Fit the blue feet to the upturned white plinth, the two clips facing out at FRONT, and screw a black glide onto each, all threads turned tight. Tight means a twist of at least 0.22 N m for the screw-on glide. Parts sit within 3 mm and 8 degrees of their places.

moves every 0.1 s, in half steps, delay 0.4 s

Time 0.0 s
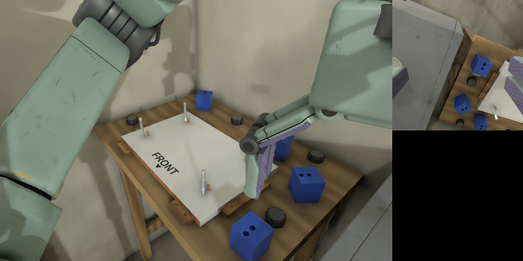C533 R528538280500600500414500551120e472511343

hold
B504502501
B513509505
B524518510
B535526514
B543531516
B548534518
B549535519
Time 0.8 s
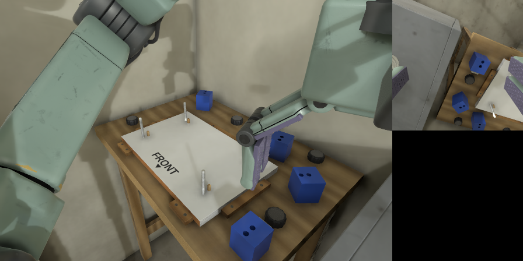C533 R527538285500600500413500550120e471511345

B544533518
B538528515
B529521511
B516511506
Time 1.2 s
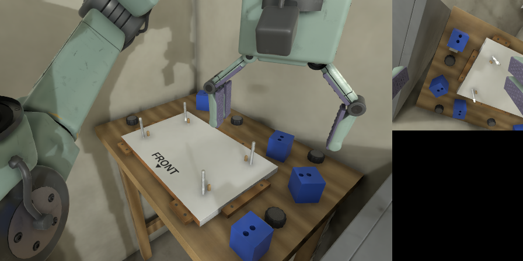C533 R521538314500600500411500546120e462511369

hold
hold
hold
hold
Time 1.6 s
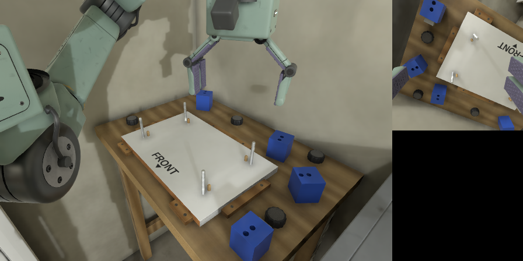C533 R515538337500600499409500542120e453511391

hold
hold
R503508489500506500460
R506522475500512500460
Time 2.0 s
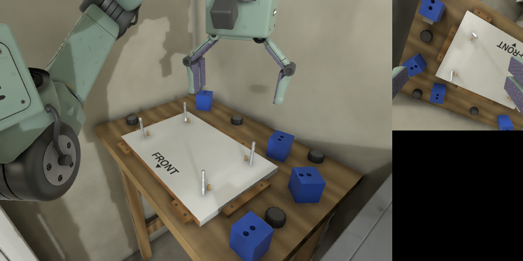C533 R515538336500600500409500542120e453511393

R516548446500528500460
R523572417500542500460
R527584403500548500460
R526588405500546500462
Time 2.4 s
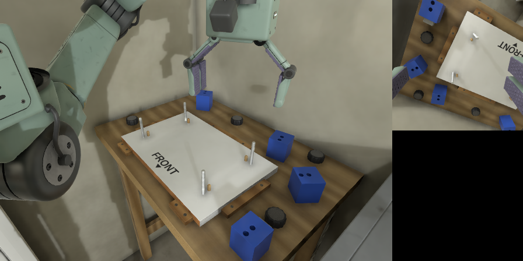C533 R515539335500600500410500545118e453511393

R517592431500534500500
R510590465497520499500
R504586486
R501578496
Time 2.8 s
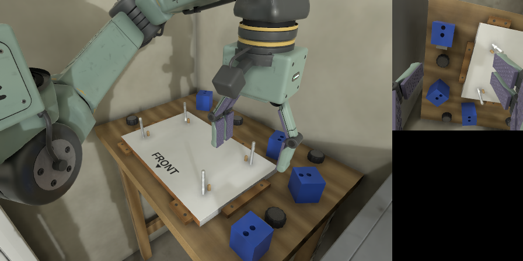C533 R520555317500600500428499569085e468515391

R500556500
R501532502
R501512502
hold
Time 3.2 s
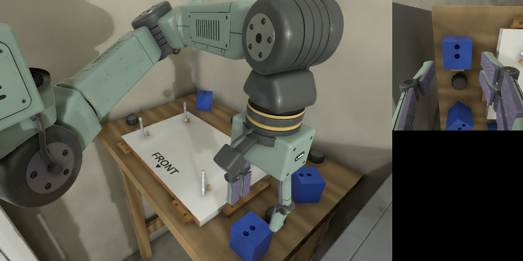C533 R522574310500600500437500578061e479522389

hold
R499516498
R499532498
R499544498
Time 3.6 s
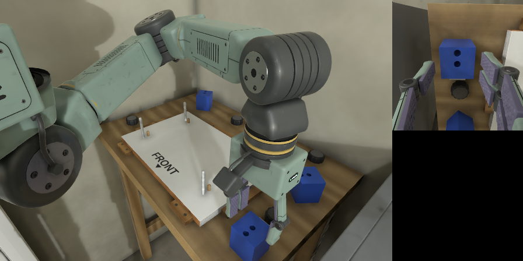C533 R522580310500600500437500578061e480526390

R500544500
R500536500
R500522500502502499481
R500510500
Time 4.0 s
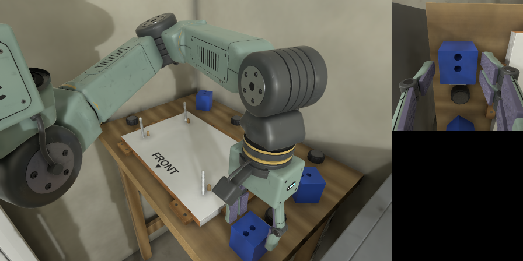C533 R522584310500600500437500578061e480528390

R500504500500500500500
R500500500
hold
hold
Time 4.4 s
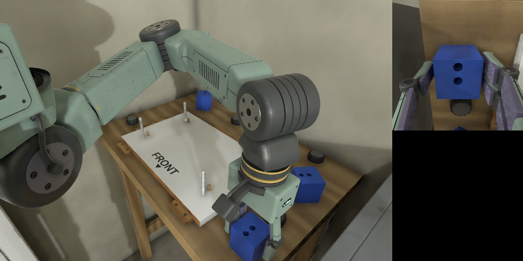C533 R522592310500600500438500578060e481531390

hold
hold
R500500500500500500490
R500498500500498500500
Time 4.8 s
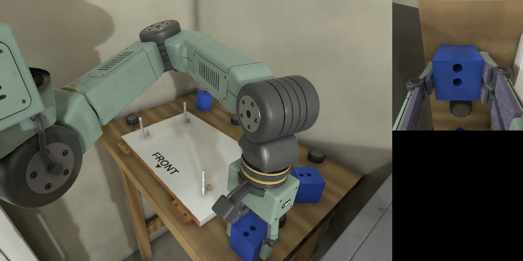C533 R522592310500600500438500578050e481531391

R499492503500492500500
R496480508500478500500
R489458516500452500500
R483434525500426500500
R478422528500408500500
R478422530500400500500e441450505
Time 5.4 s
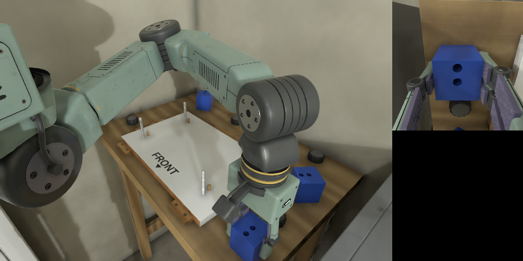C533 R522591310500600500436500577049e481531391

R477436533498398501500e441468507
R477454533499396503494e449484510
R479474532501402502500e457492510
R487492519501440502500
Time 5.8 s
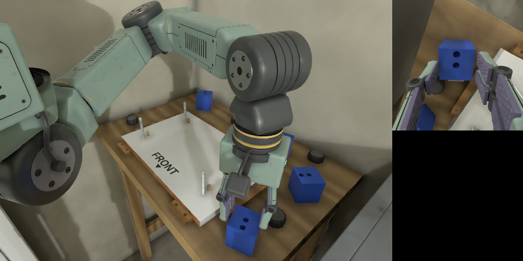C533 R519579315501600500407501536051e471520392

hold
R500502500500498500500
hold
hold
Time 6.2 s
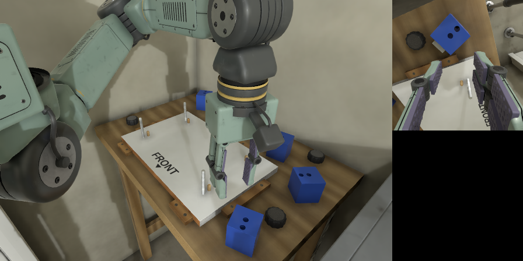C533 R514568322500600500407500462042e460516394

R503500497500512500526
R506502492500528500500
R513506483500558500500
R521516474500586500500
